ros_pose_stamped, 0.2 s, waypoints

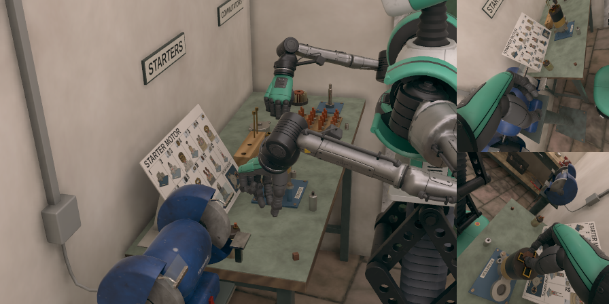R 391 -241 248, 0 0 -100, 1 100 0, 0, tips 15 36 125, 16 58 126, 6 45 63, -10 43 56, -22 42 51. L 273 371 343, 0 -1 -100, -64 77 -1, 24, tips 15 -27 124, 23 -67 125, 6 -66 125, -10 -41 66, -21 -39 60. Base. Camera 3 1356 956, 30 -85 -44, -95 -31 -5
right_pose: {position: {x: 0.3910, y: -0.2405, z: 0.2482}, orientation: {x: -0.003, y: -1.000, z: -0.002, w: 0.001}}
right_gripper: {position: 0.0005}
right_thumb: {thumb_x: 0.0154, thumb_y: 0.0362, thumb_z: 0.1247}
right_index: {index_x: 0.0164, index_y: 0.0584, index_z: 0.1260}
right_middle: {middle_x: 0.0061, middle_y: 0.0450, middle_z: 0.0626}
right_ring: {ring_x: -0.0104, ring_y: 0.0432, ring_z: 0.0555}
right_little: {little_x: -0.0221, little_y: 0.0418, little_z: 0.0506}
left_pose: {position: {x: 0.2734, y: 0.3706, z: 0.3431}, orientation: {x: -0.342, y: 0.940, z: -0.003, w: 0.000}}
left_gripper: {position: 0.0244}
left_thumb: {thumb_x: 0.0147, thumb_y: -0.0274, thumb_z: 0.1240}
left_index: {index_x: 0.0234, index_y: -0.0672, index_z: 0.1250}
left_middle: {middle_x: 0.0062, middle_y: -0.0665, middle_z: 0.1247}
left_ring: {ring_x: -0.0098, ring_y: -0.0405, ring_z: 0.0660}
left_little: {little_x: -0.0211, little_y: -0.0392, little_z: 0.0598}
base: {forward: 0.0000, left: 0.0000, turn_left: 0.000}

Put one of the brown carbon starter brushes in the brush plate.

right_pose: {position: {x: 0.3910, y: -0.2405, z: 0.2282}, orientation: {x: -0.007, y: -1.000, z: -0.016, w: -0.004}}
right_gripper: {position: 0.0000}
right_thumb: {thumb_x: 0.0161, thumb_y: 0.0465, thumb_z: 0.1218}
right_index: {index_x: 0.0175, index_y: 0.0493, index_z: 0.1226}
right_middle: {middle_x: 0.0060, middle_y: 0.0445, middle_z: 0.0628}
right_ring: {ring_x: -0.0102, ring_y: 0.0426, ring_z: 0.0558}
right_little: {little_x: -0.0214, little_y: 0.0408, little_z: 0.0517}
left_pose: {position: {x: 0.2722, y: 0.3699, z: 0.3427}, orientation: {x: -0.342, y: 0.940, z: -0.003, w: 0.001}}
left_gripper: {position: 0.0239}
left_thumb: {thumb_x: 0.0145, thumb_y: -0.0273, thumb_z: 0.1240}
left_middle: {middle_x: 0.0062, middle_y: -0.0666, middle_z: 0.1247}
left_little: {little_x: -0.0208, little_y: -0.0392, little_z: 0.0599}
base: {forward: 0.0001, left: -0.0001, turn_left: 0.000}
